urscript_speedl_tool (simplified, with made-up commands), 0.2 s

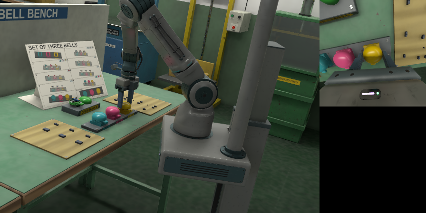R -72 550 1575, 0 100 0, 54 0 84, 58. Base. Camera 595, 5 32 94, 99 -15 0

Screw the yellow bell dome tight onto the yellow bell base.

speedl(in_tool([0.000, 0.000, 0.000, 0.00, 0.00, 0.00]), a=5)
rq_move(86)
set_base([0.000, 0.000, 0.00])
